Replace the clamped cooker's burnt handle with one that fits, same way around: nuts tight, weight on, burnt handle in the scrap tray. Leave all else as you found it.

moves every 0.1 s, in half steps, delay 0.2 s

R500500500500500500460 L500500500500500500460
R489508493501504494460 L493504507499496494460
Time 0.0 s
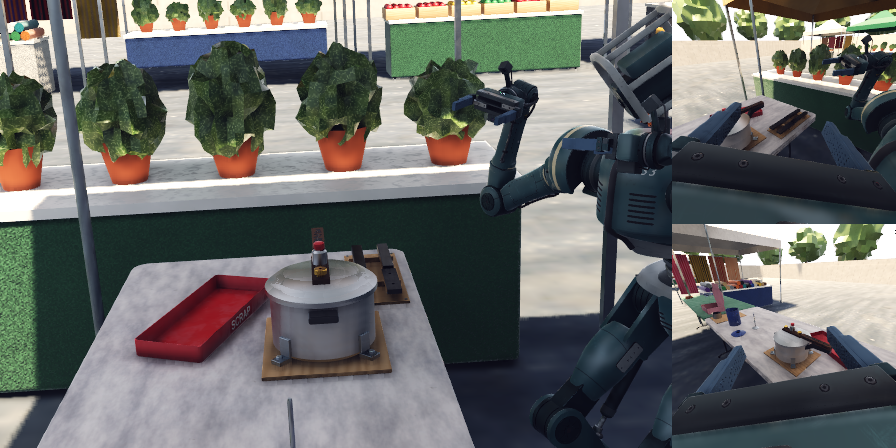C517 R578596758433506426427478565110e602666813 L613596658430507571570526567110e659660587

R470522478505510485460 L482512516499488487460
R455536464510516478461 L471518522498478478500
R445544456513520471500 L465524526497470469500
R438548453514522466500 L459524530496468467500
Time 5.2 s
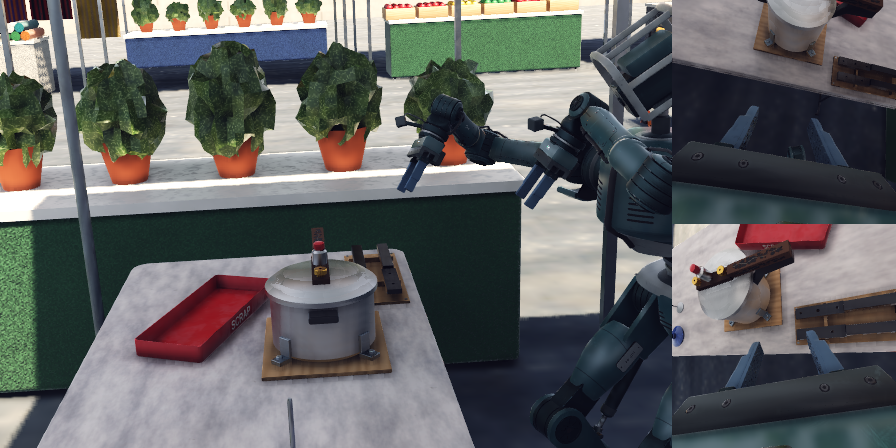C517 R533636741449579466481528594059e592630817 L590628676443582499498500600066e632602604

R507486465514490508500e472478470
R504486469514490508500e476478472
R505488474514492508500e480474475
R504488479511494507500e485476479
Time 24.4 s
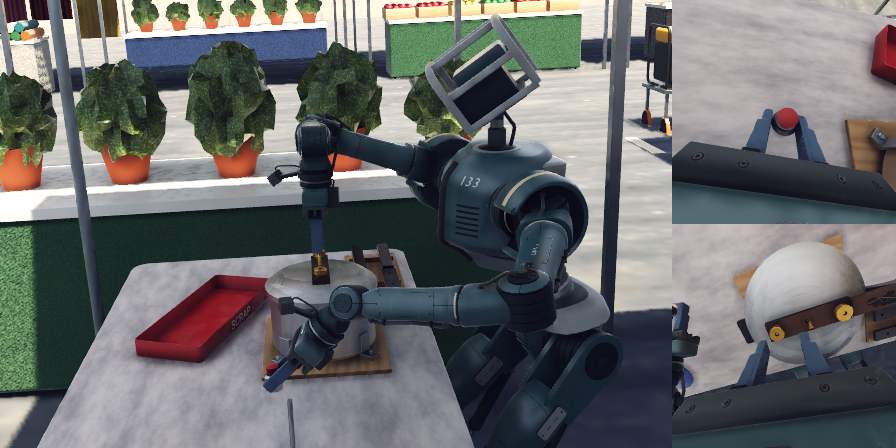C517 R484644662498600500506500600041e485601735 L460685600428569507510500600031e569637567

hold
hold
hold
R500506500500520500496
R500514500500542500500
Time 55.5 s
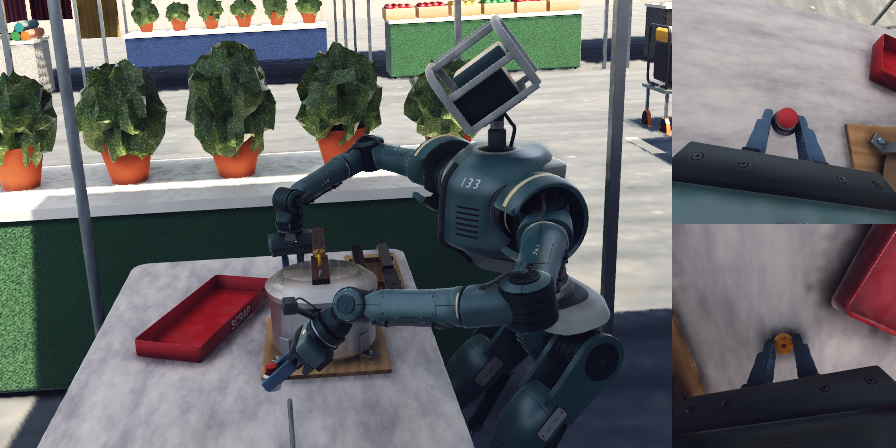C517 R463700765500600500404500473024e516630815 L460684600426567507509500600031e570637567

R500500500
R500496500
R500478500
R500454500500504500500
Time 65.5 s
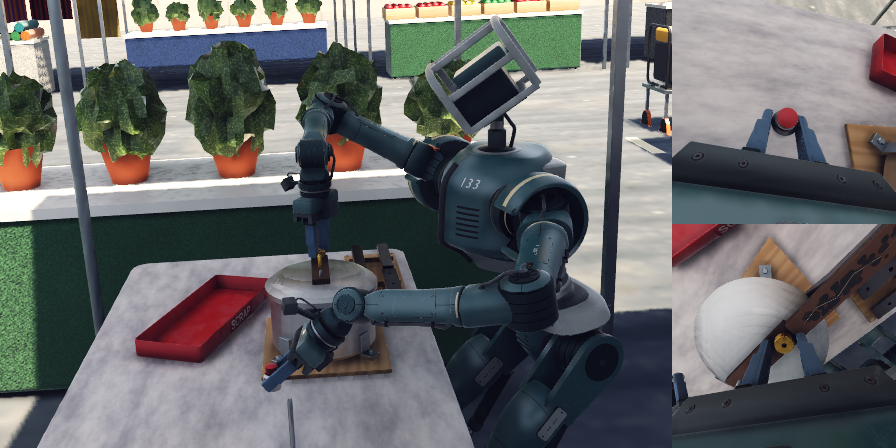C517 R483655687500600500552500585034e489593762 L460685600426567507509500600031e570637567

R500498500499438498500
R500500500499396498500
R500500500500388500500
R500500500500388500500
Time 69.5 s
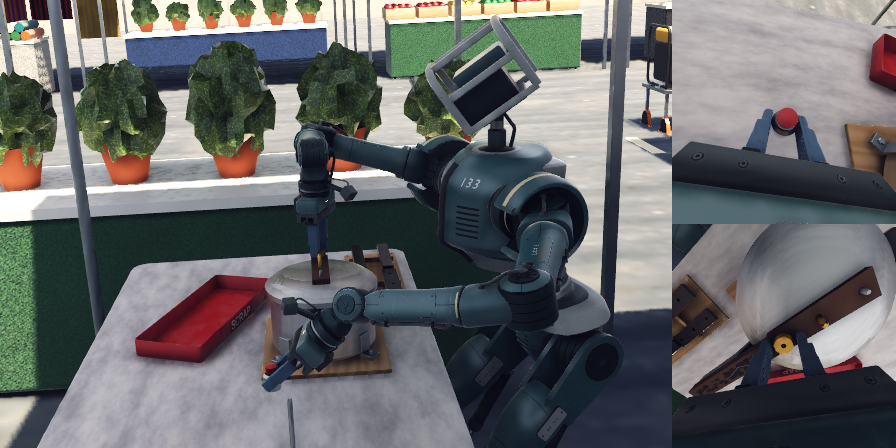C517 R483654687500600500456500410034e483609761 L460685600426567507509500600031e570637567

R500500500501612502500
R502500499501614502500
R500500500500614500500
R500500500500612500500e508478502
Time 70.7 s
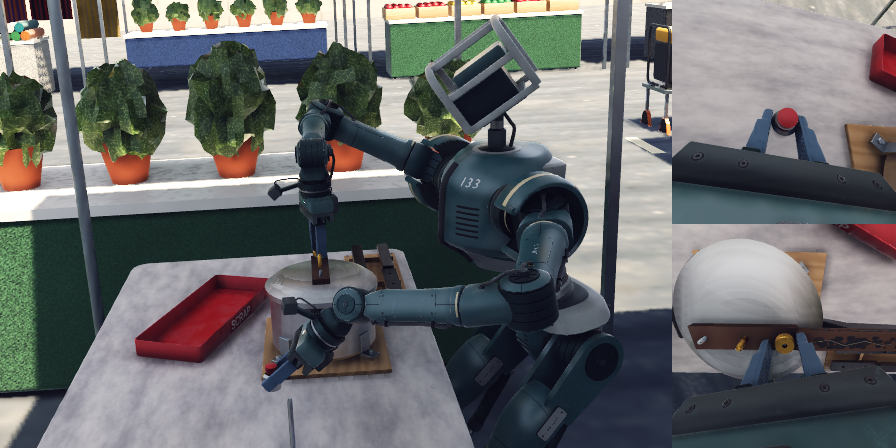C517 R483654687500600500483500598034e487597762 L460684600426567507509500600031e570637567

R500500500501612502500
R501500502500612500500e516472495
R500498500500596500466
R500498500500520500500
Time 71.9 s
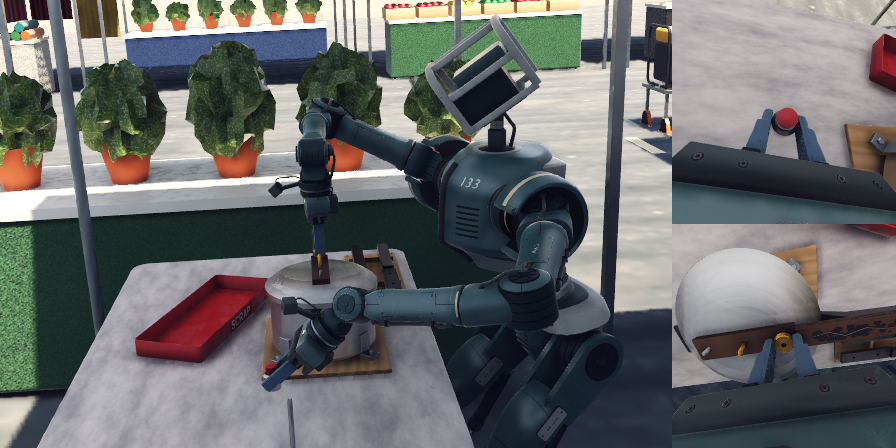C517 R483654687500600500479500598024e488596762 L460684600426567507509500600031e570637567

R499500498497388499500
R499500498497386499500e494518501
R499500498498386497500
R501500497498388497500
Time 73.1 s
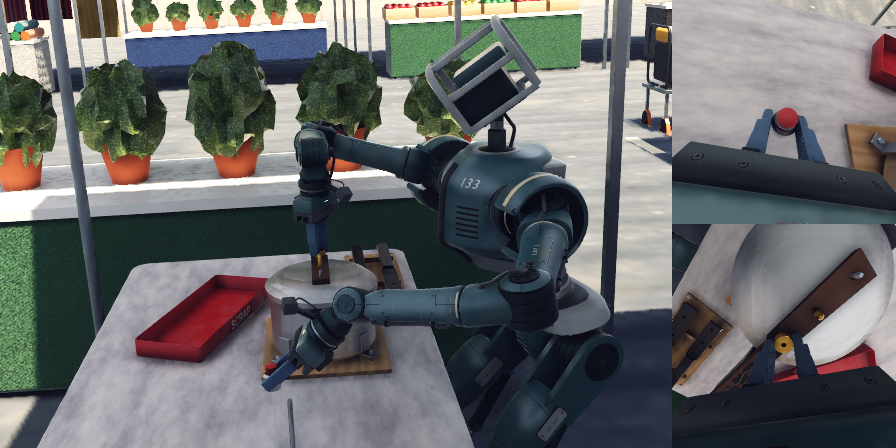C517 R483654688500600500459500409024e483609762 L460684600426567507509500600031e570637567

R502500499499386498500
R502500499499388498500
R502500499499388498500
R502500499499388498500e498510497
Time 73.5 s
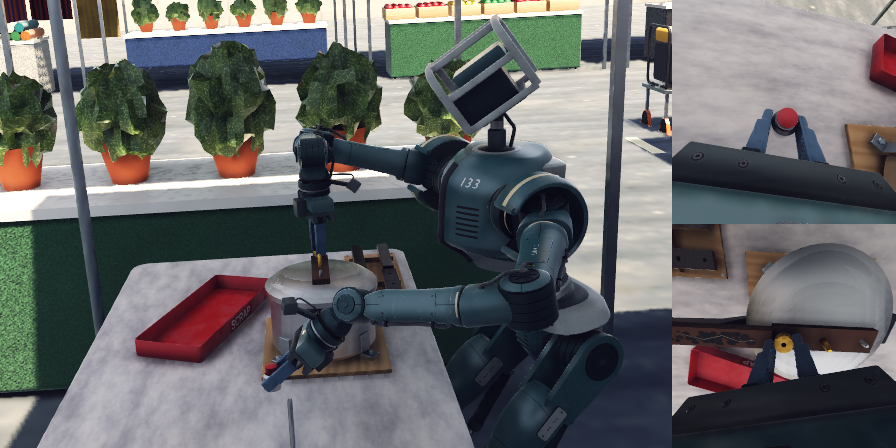C517 R483654687500600500540500408024e482612761 L460684600426567507509500600031e570637567

R502500499499396498500
R502500499499436498500
R500500500499476498500
hold
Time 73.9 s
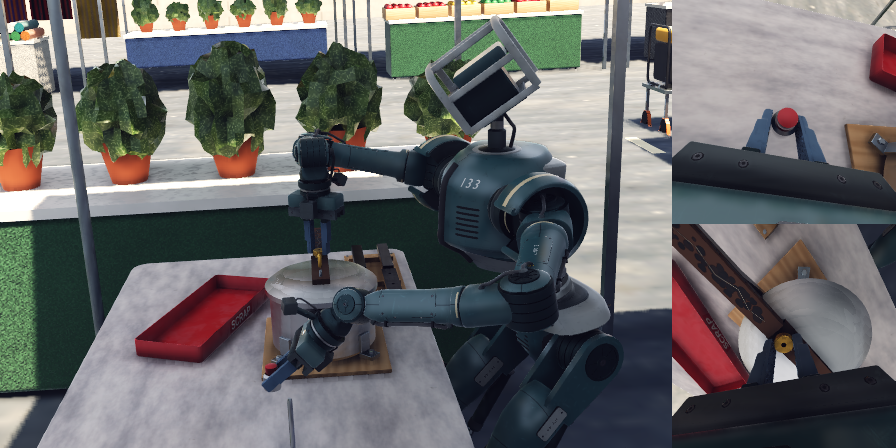C517 R483654687500600500592501462024e481615760 L460685600426567507509500600031e570637567

hold
R500500500500546500510
R500500500500592500500
R502502499500610500500
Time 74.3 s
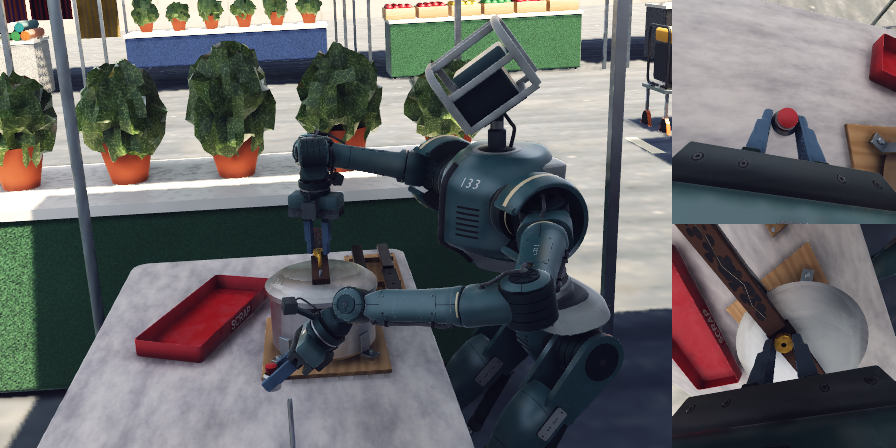C517 R483654687500600500593501463025e481615760 L460684600426567507509500600031e570637567

R500502500500612500500e504482507
R500500500500612500500
R500500500500612500500
R500502500500612500500
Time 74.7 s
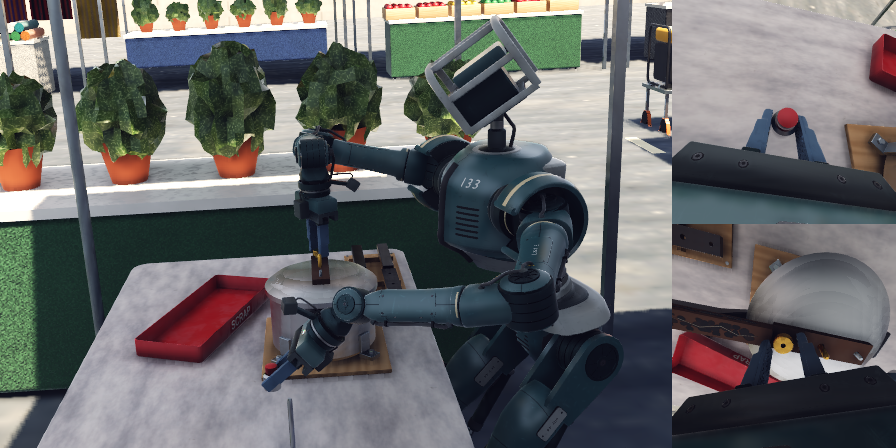C517 R483654687500600500537500407034e482613761 L460684600426567507509500600031e570637567

R500500500501612502500
R501500502501612502500e506480501
R501500502501612502500
R500500500500612500500
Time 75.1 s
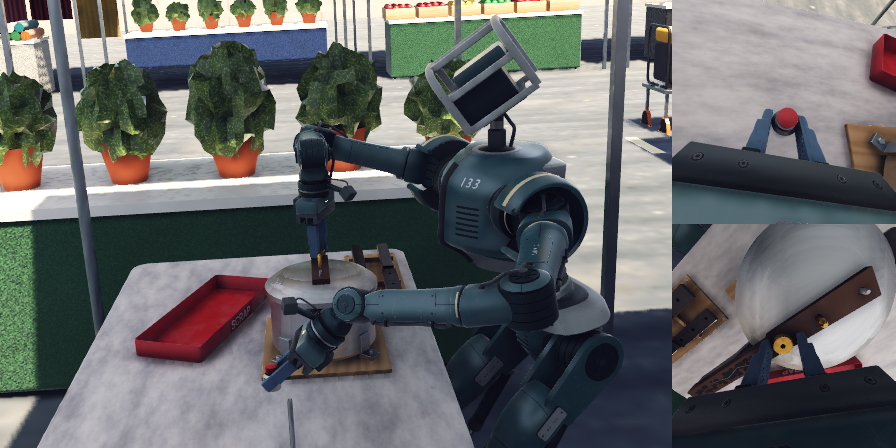C517 R483655687500600500456500410034e482610761 L460684600426567507509500600031e570637567

R500500500500614500500e507480503
R500500500501614502500
R500498500501612502500
R500500500500612500500
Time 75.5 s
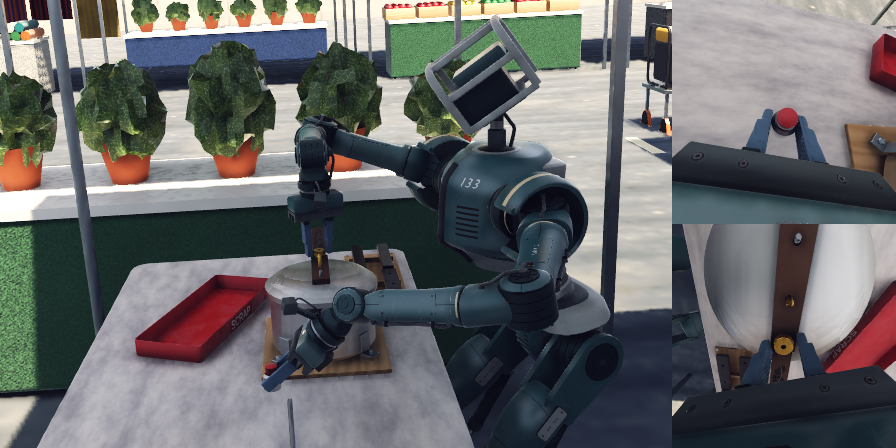C517 R483655687500600500404500473034e484606762 L460685600426567507509500600031e570637567

R500500500500612500500
R500500500501612502500e509476499
R500500500501612502500
R503500501501612502500
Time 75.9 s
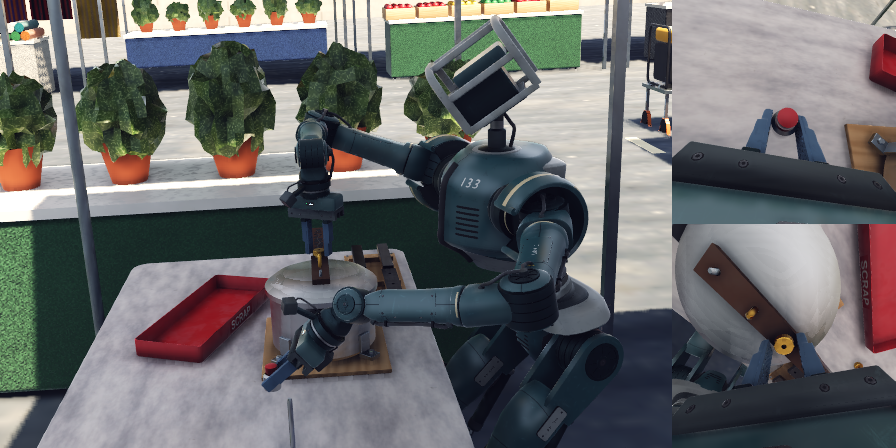C517 R483655687500600500415500553034e485603762 L460685600426567507509500600031e570637567

R500500500501612502500
R500500500501612502500e511474495
R500500500500614500500
R500498500500614500500
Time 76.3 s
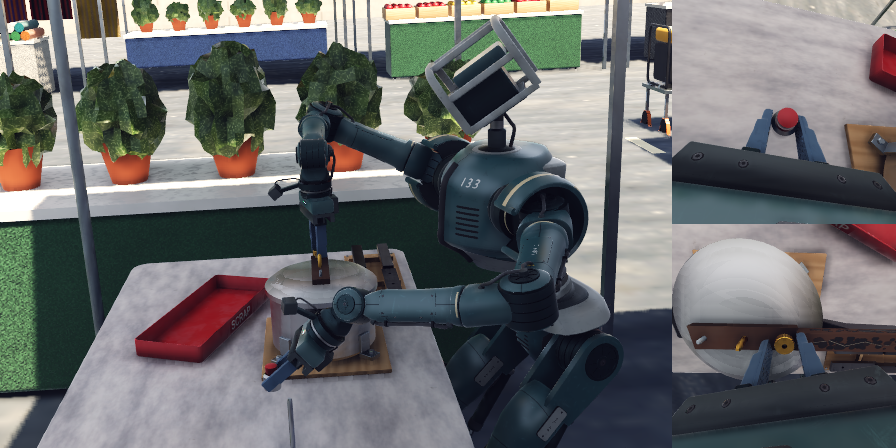C517 R483655687500600500482500598034e487598762 L460684600426567507509500600031e570637567

R500500500500612500500
R500500500501610502500e516470495
R501500502501594502466
R500498500500520500500
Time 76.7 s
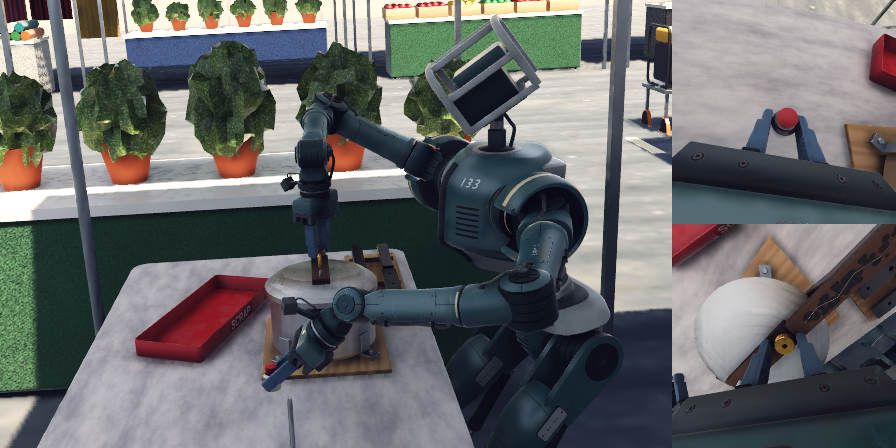C517 R483655687500600500561500579034e489593761 L460685600426567507509500600031e570637567

R500500500499438498500
R500500500499398498500
R500500500500388500500
R500500500500386500500
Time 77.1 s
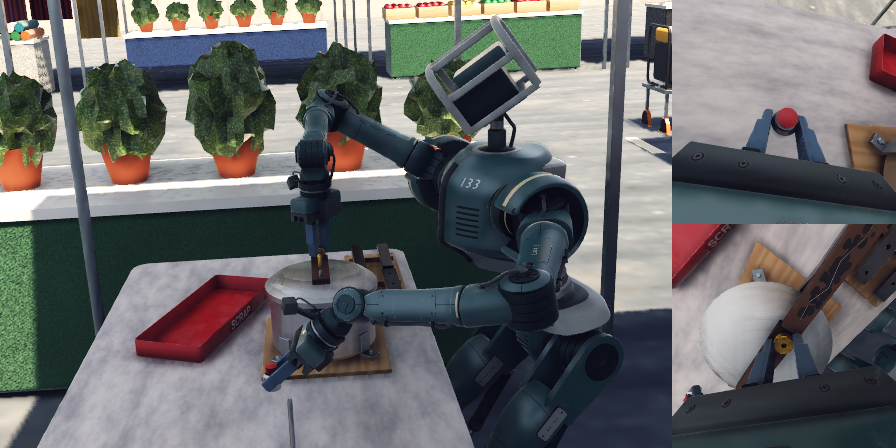C517 R483654687500600500559500581024e490591761 L460684600426567507509500600031e570637567

R499500498499386498500e489520502
R499500498499388498500
R499500498499388498500
R499500498499388498500
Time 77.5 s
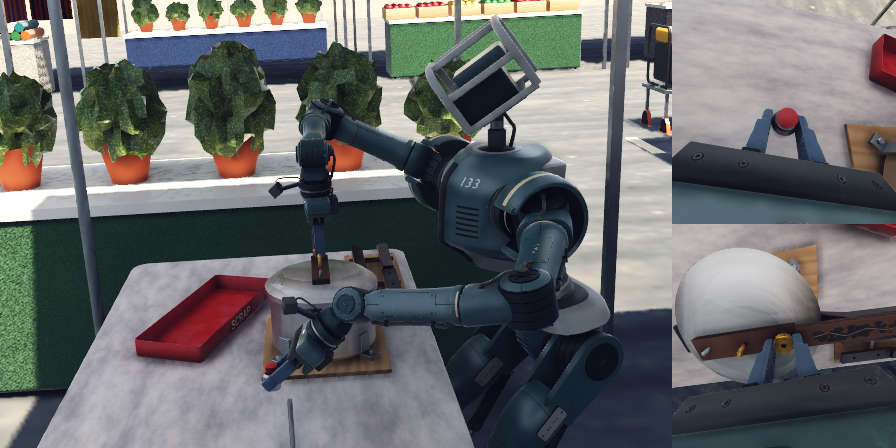C517 R483654687500600500489500599024e487596762 L460684600426567507509500600031e570637567

R499500498499388498500
R499500498497386499500e494518501
R499500498497386499500
R501500497498388497500
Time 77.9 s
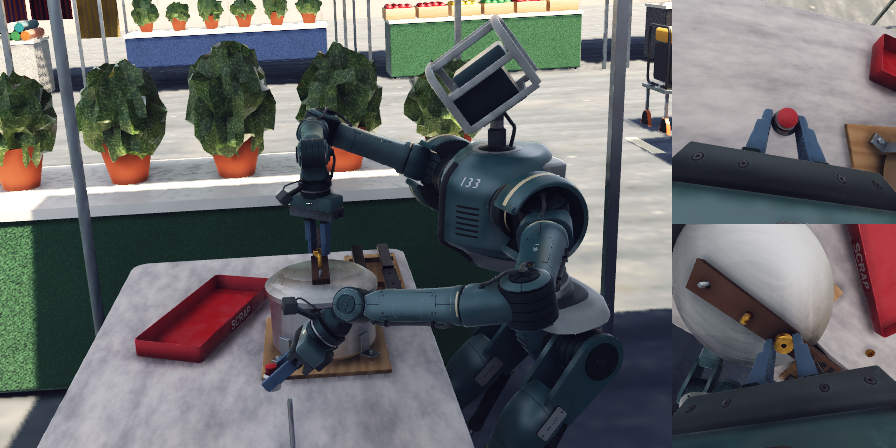C517 R483654688500600501413499550024e485601762 L460684600426567507509500600031e570637567

R501500497498388497500
R501500497498386497500
R501500497499386498500e496514498
R501500497499388498500
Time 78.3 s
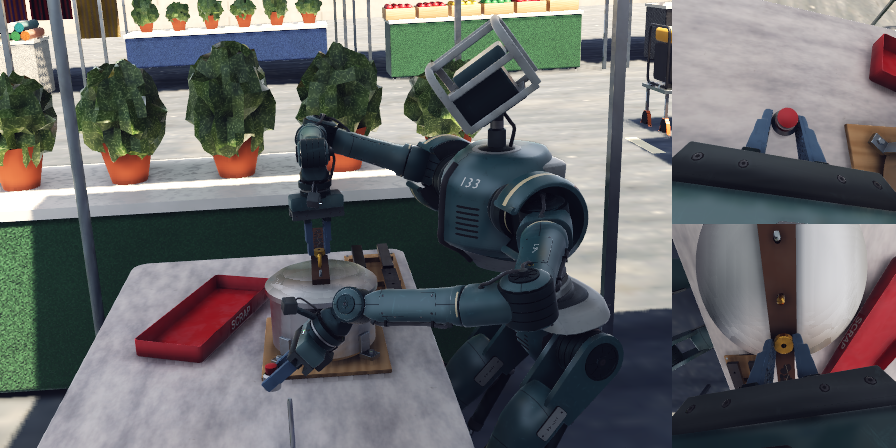C517 R483654688500600500402500479024e484606762 L460684600426567507509500600031e570637567

R501500497499388498500
R501500497499388498500
R501500497501386497500
R502500499501386497500e496512498
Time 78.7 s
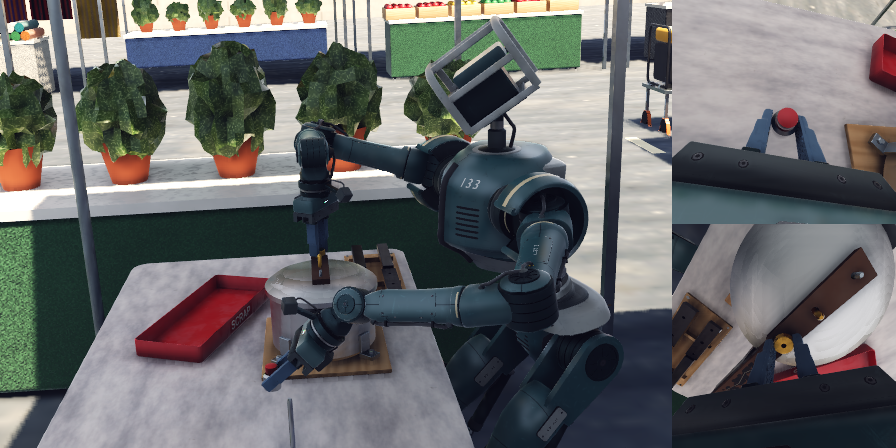C517 R483654688499600500459500409024e483609762 L460684600426567507509500600031e570637567

R502500499499388498500
R502498499499388498500
R502498499499388498500
R502498499499388498500e498510497
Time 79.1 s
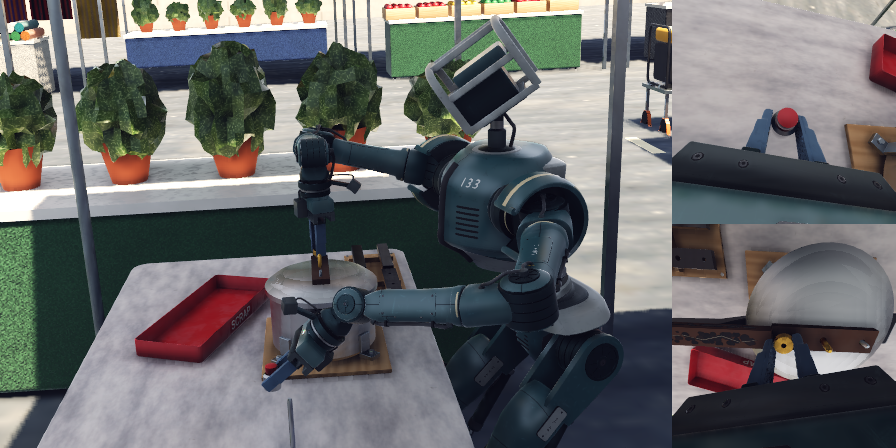C517 R483654687499600500540500408024e482613761 L460684600426567507509500600031e570637567

R502498499499396498500
R502498499499436498500
R500498500499476498500
hold
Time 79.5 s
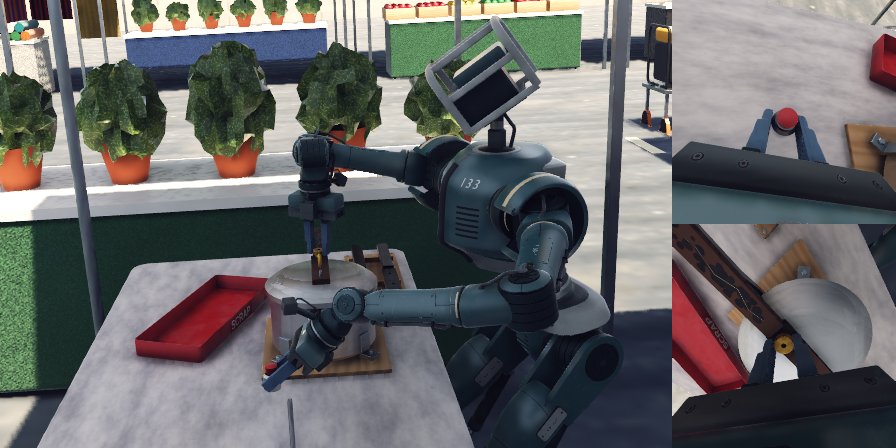C517 R483654687499600500592501462024e481615760 L460685600426567507509500600031e570637567

hold
R500500500500546500510
R500500500500592500500
R502500499500610500500e503484505
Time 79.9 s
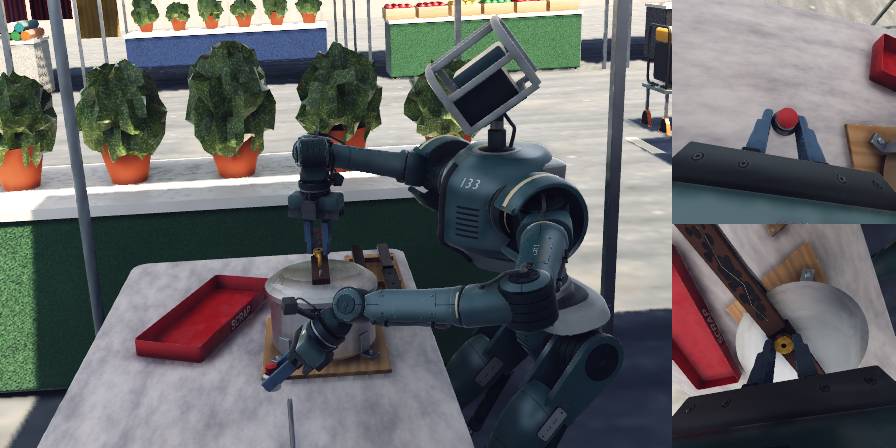C517 R483654687500600500593500463024e481616760 L460684600426567507509500600031e570637567

R500502500500612500500
R501500502500612500500
R501500502500612500500
R500500500500612500500e505482504
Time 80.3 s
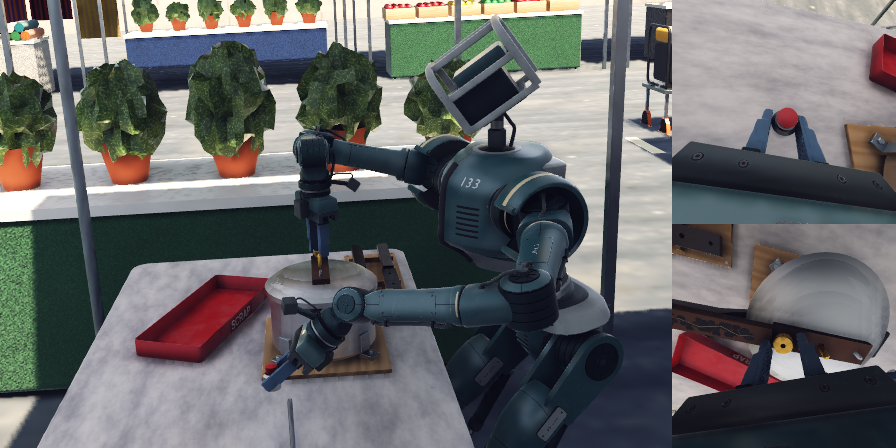C517 R483654687500600500537500407034e482613761 L460684600426567507509500600031e570637567

R500502500500612500500
R500500500500614500500
R500500500502614499500
R500500500501612502500e506478499
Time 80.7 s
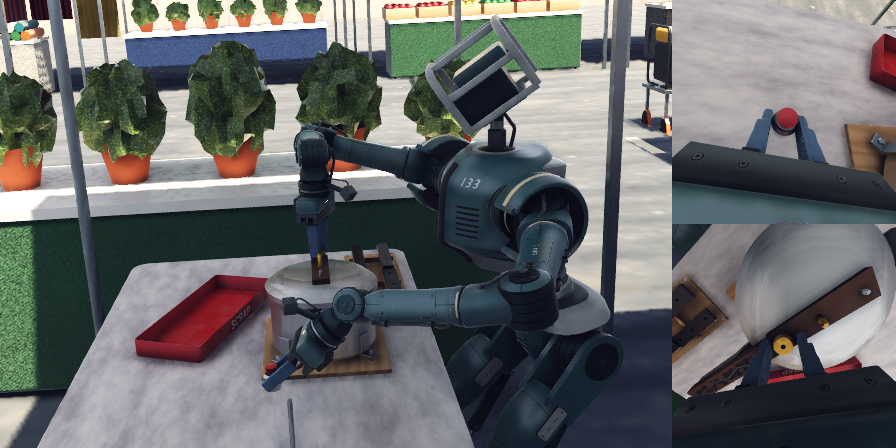C517 R483655687500600500456500410034e482610762 L460685600426567507509500600031e570637567

R500500500501612502500
R500498500501612502500
R500500500500612500500
R500500500500612500500e508478502
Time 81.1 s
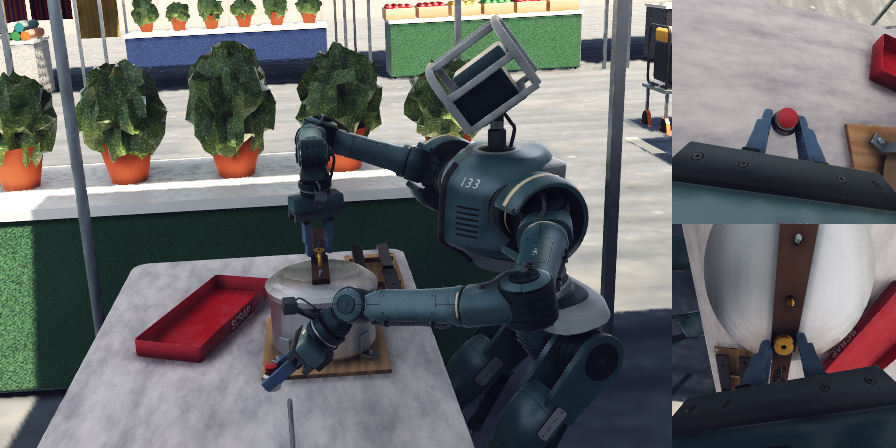C517 R483654687500600500404500473034e483606762 L460684600426567507509500600031e570637567

R500500500501612502500
R502500499501612502500
R502500499501612502500
R501500502500614500500
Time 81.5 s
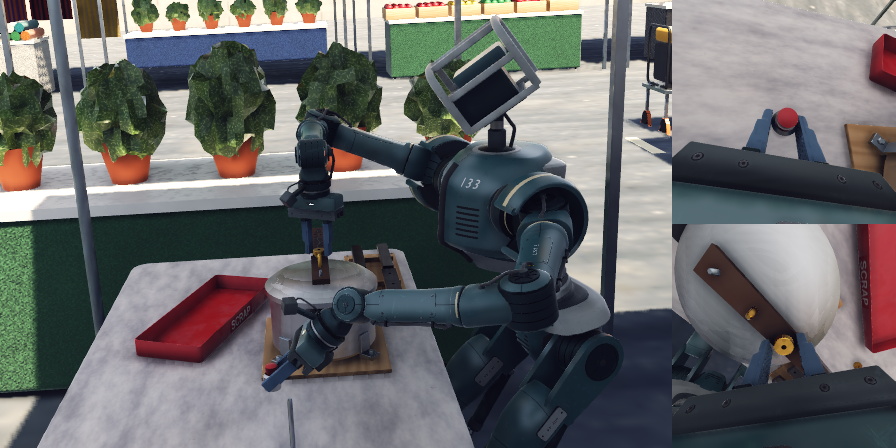C517 R483655687500600500415500553034e485602762 L460684600426567507509500600031e570637567

R500498500500612500500e510474501
R498500501501612502500
R500500500501612502500
R501500502501612502500
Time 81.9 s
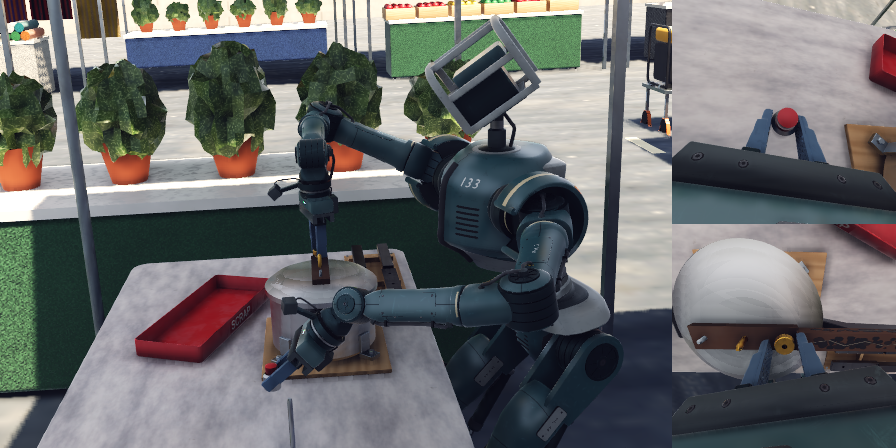C517 R483654687500600500482500598034e487598762 L460684600426567507509500600031e570637567

R500500500500612500500
R500500500500612500500e516472495
R500500500500596500466
R500498500500520500500
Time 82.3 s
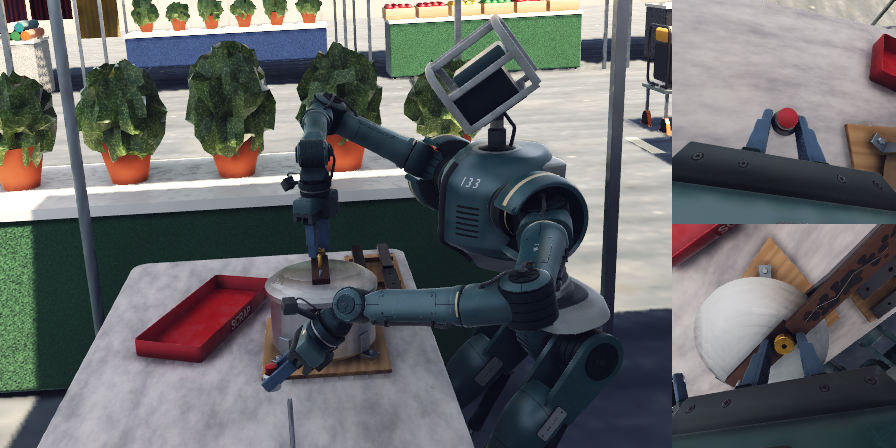C517 R483655687500600500552500585034e489593762 L460684600426567507509500600031e570637567

R500500500500438500500
R498500501500396500500
R498500501500386500500
R498500501499386498500
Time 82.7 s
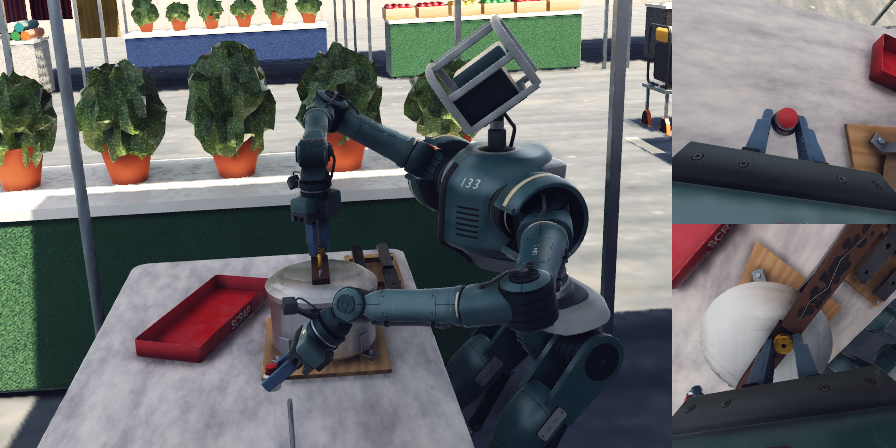C517 R483654687500600500559500581024e490591761 L460684600426567507509500600031e570637567

R499500498499388498500e489520502
R499500498499388498500
R499500498499388498500
R499500498499388498500
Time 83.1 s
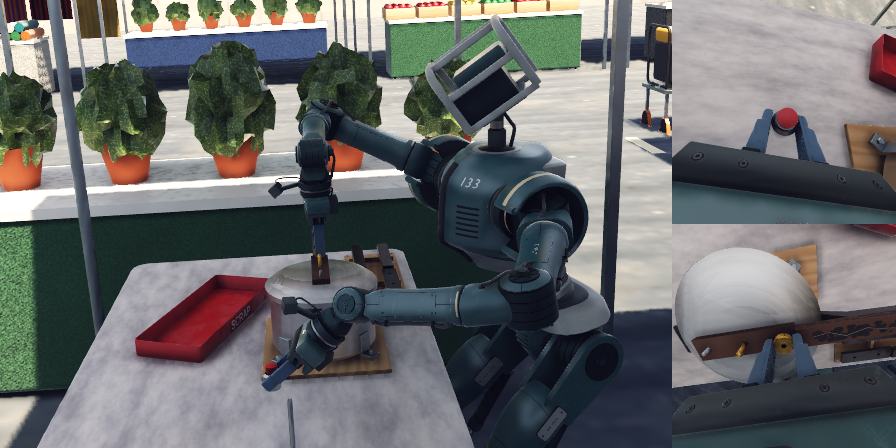C517 R483654687500600500479500598024e487597762 L460684600426567507509500600031e570637567

R499500498497386499500
R499500498497386499500e494518501
R499500498497388499500
R501500497499388498500
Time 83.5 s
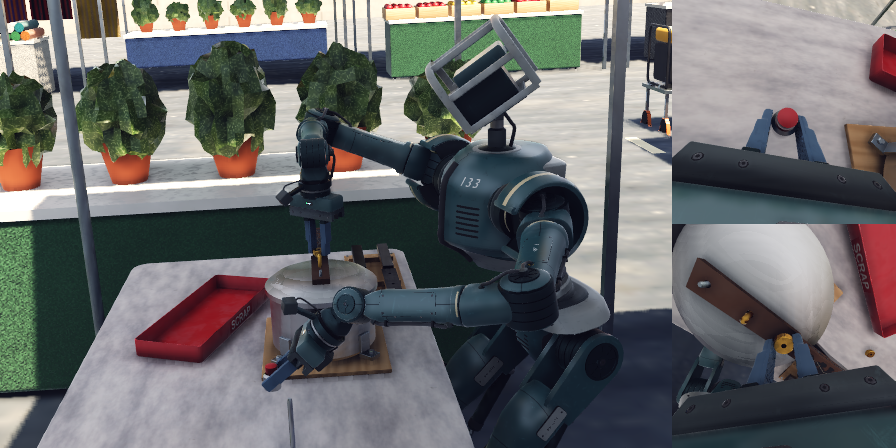C517 R483654688500600501413499550024e485602762 L460684600426567507509500600031e570636567

R501500497498386497500
R501500497498386497500
R501500497498388497500e496514498
R501500497499388498500
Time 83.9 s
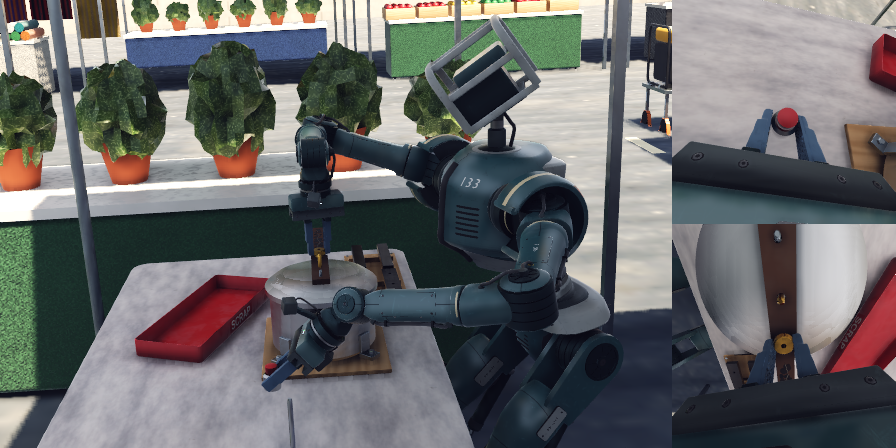C517 R483654688499600500405499469024e484606762 L460684600426567507509500600031e570637567

R501500497499388498500
R501500497499388498500
R502500496501386497500
R502498499501386497500e497510495
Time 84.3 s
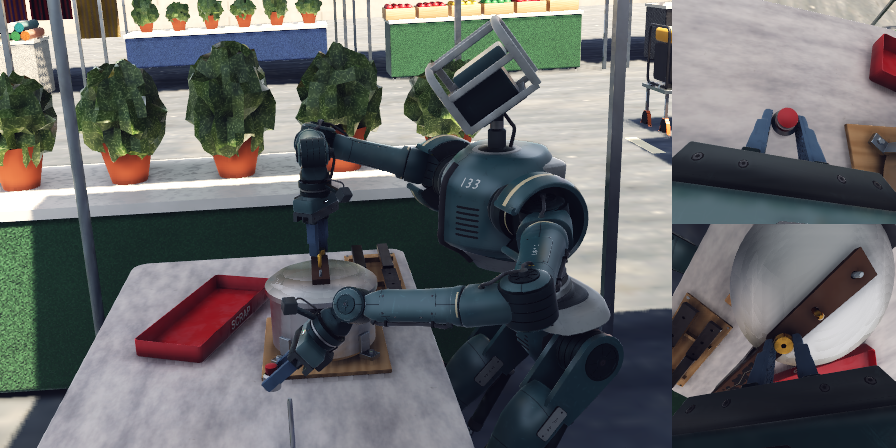C517 R483654688499600500459500409024e483609762 L460684600426567507509500600031e570637567

R502498499499386498500
R502498499499388498500
R502498499499388498500
R502496499500388500500
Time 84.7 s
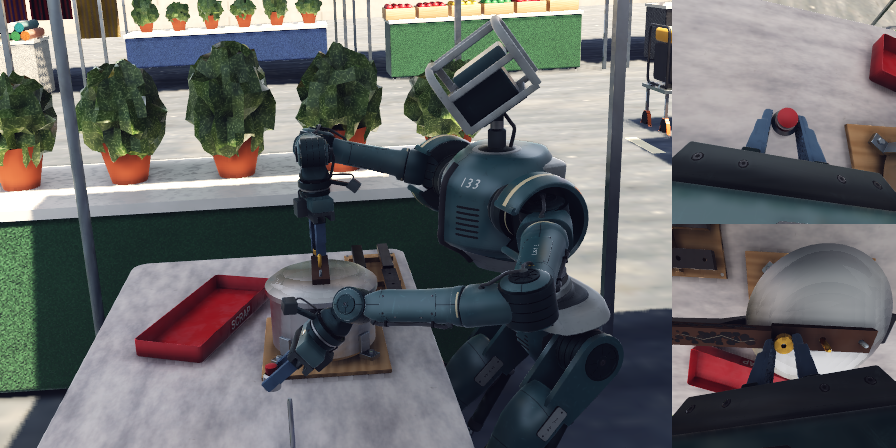C517 R483654687500600500541500409024e482612761 L460684600426567507509500600031e570637567

R502496499500396500500
R500498500500436500500e499504498
R500498500500478500500
R501500502500496500500
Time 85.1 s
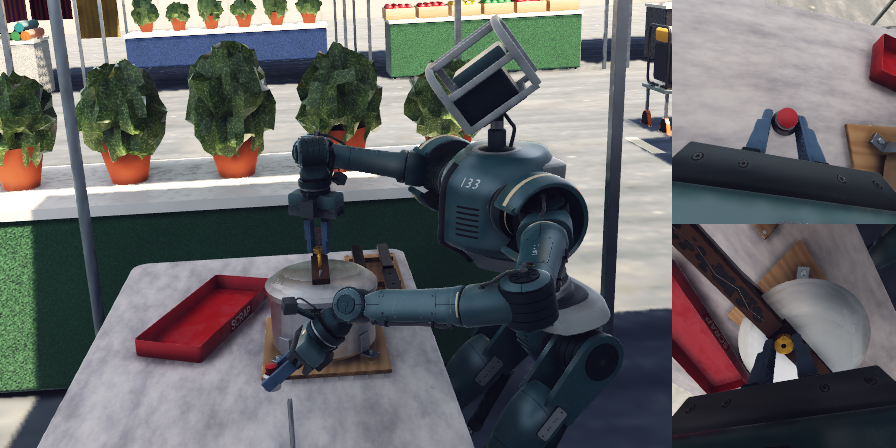C517 R483654687500600500593500462024e481616760 L460684600426567507509500600031e570637567

R500500500
hold
R500496500
R501478502
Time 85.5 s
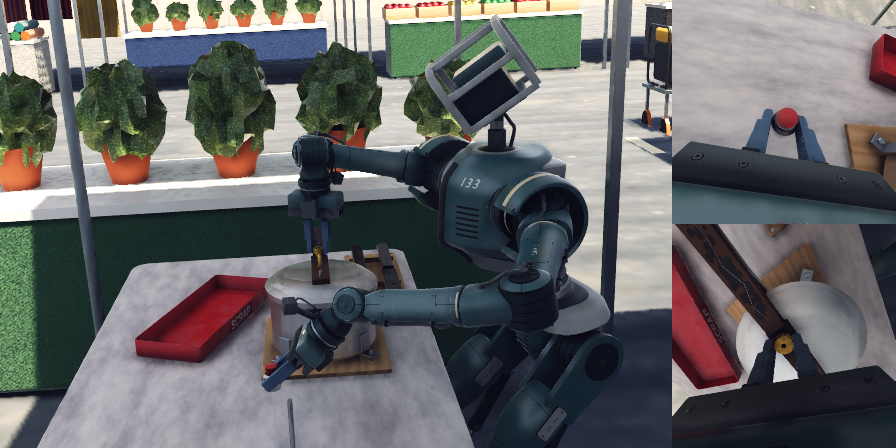C517 R483654687500600500594500466024e481616760 L460684600426567507509500600031e570637567

R499460506500504500500
R487450529500520500500e512462528
R476454560500540500500e522454559
R465470588500558500500e527474582
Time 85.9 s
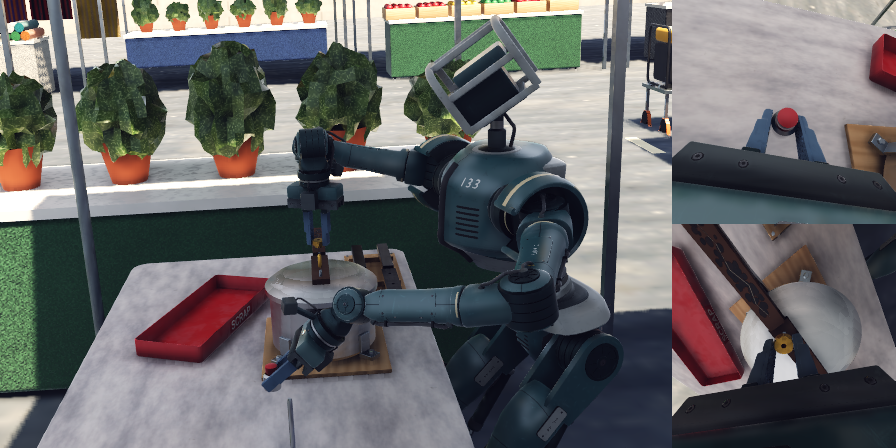C517 R483648688500600500593500464024e481614760 L460685600426567507509500600031e570637567

R458490603502572499500
R453498611502578499500
R454500613501578502500
R454500613501578502500
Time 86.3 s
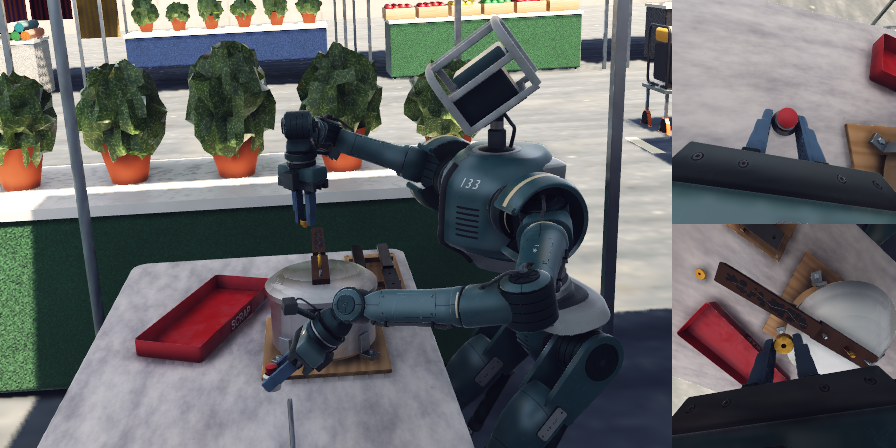C517 R476643705500600500572500431024e487609776 L460685600426567507509500600031e570637567

R454500613503578501500e542512573
R455502610503578501500e545508566
R455508610501576502500
R457520609500576500500
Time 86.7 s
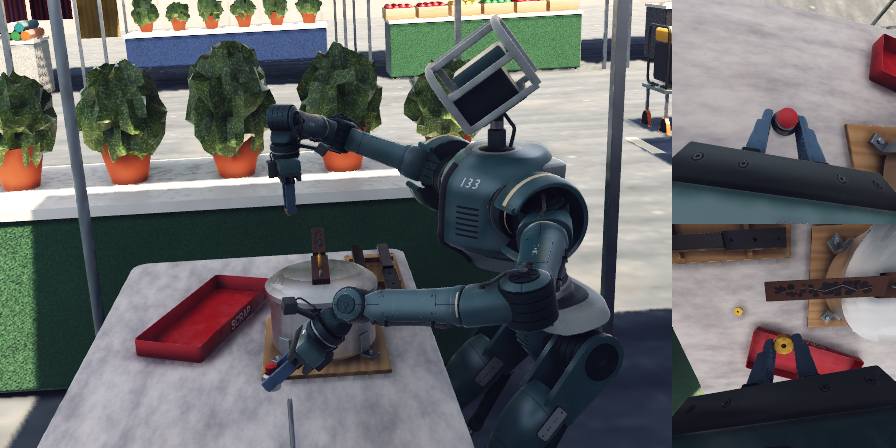C517 R465643732500600500514500401024e495612794 L460684600426567507509500600031e570637567

R457534606502578499500
R461554597503578501500
R464570586501576502500
R471586572501576502500
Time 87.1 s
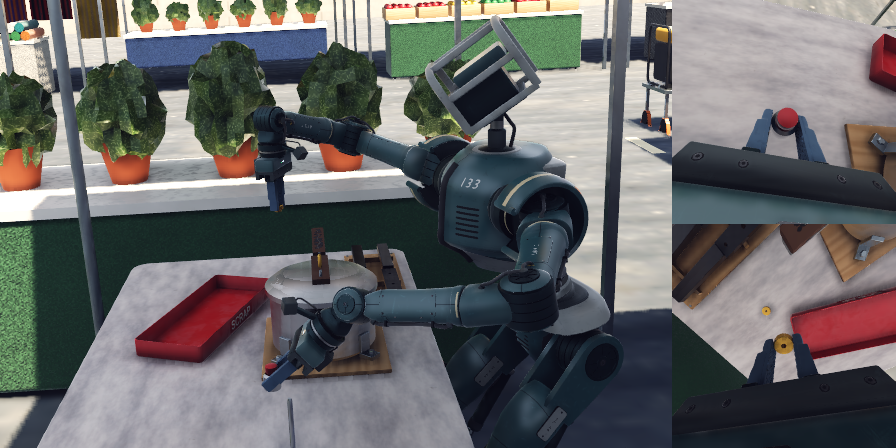C517 R456648755501600500457500410024e504617805 L460684600426567507509500600031e570637567

R478600556501578502500
R485610537501578502500
R491616524501576502500
R496618512500564500500
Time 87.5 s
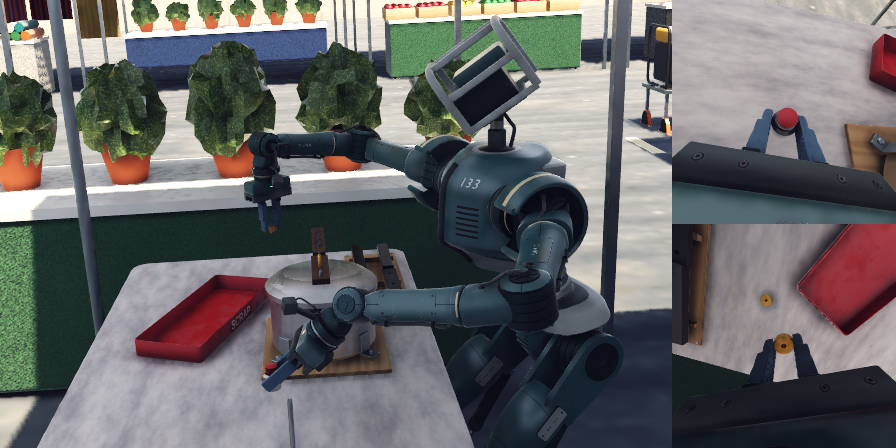C517 R450665769500600500419500442024e510624811 L460684600426567507509500600031e570637567

R500614504500550500500
R500588500500528500500
R500558500
R502536499
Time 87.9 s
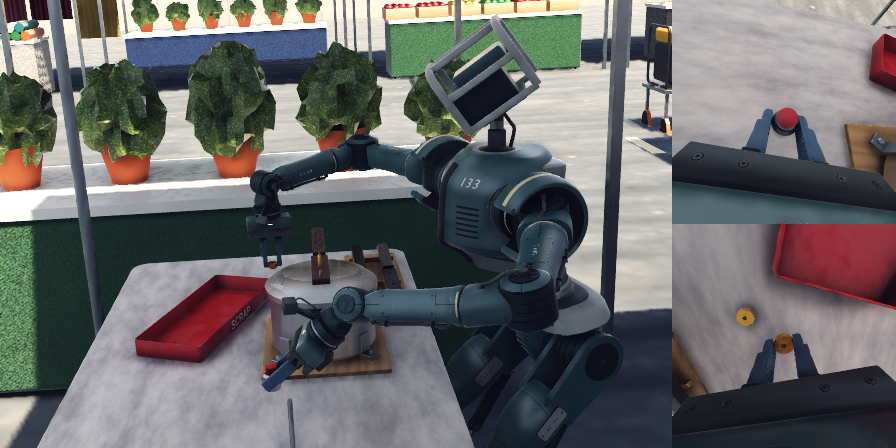C517 R449691772501600500401501486024e512629812 L460684600426567507509500600031e570637567

R502522499
R499510498
R500502500
hold
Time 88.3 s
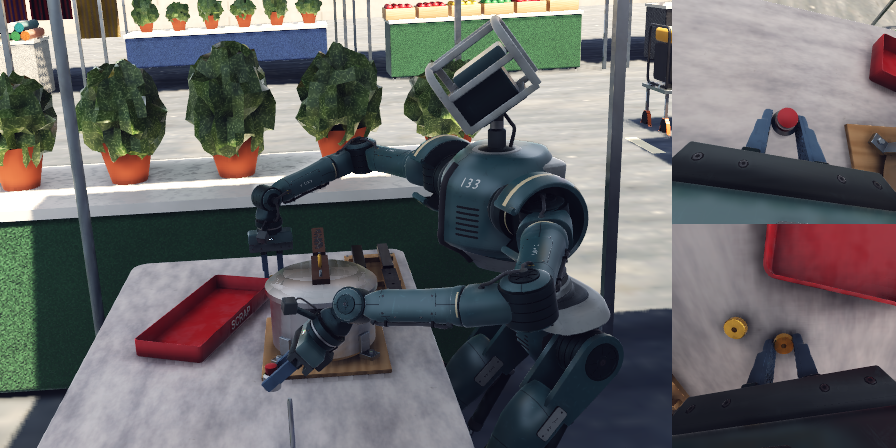C517 R449700772500600500400500490024e511631812 L460684600426567507509500600031e570637567

hold
R500502500500500500518
hold
hold
hold
